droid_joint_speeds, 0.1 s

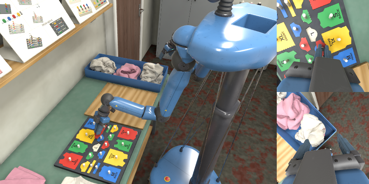R joints 12 10 125 0 -110 0, 517 -308 227, 41 -9 -91, -21 -98 0, 94. L joints 33 5 102 -17 -92 46, 416 507 76, 6 38 -92, 99 -15 0, 11. Torso joints 717. Base. Camera -355 1058 1105, 51 -60 -62, -75 -66 2

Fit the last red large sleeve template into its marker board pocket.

[0.01, 0.00, 0.00, 0.01, 0.00, 0.00, 0.00, 0.31, 0.04, -0.11, -0.05, 0.07, 0.19, 1.00, 0.000, 0.000, 0.000, 0.00]
